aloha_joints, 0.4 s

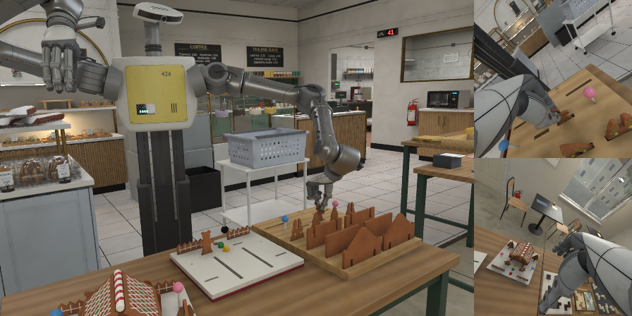R joints 87 70 -56 106 -103 86 -124, 603 -199 1323, 0 0 -100, 100 0 0, 104, tips 9 -10 133, 25 112 135, 7 113 135, -11 113 131. L joints 30 74 -56 89 104 -94 -143, 388 542 877, -5 -3 -100, 92 38 -5, 0, tips 17 -41 135, 17 -59 136, 7 -47 73, -11 -44 64. Torso joints 861. Base. Camera 1492 -14 1298, -96 22 -19, 23 97 -4
[0.515, 1.296, -0.981, 1.556, 1.807, -1.636, -2.487, 0.00, 0.017, -0.041, 0.135, 0.017, -0.059, 0.136, 0.007, -0.047, 0.073, -0.011, -0.044, 0.064, 1.520, 1.218, -0.976, 1.851, -1.804, 1.501, -2.171, 1.00, 0.009, -0.010, 0.133, 0.025, 0.112, 0.135, 0.007, 0.113, 0.135, -0.011, 0.113, 0.131, 0.861, 0.000, 0.000, 0.000]

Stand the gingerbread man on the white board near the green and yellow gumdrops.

[0.522, 1.330, -0.966, 1.598, 1.831, -1.652, -2.467, 0.00, 0.017, -0.049, 0.132, 0.019, -0.050, 0.133, 0.007, -0.048, 0.070, -0.011, -0.046, 0.062, 1.520, 1.219, -0.976, 1.852, -1.804, 1.501, -2.171, 1.00, 0.009, -0.010, 0.133, 0.025, 0.112, 0.135, 0.007, 0.113, 0.135, -0.011, 0.113, 0.131, 0.861, 0.000, 0.000, 0.000]
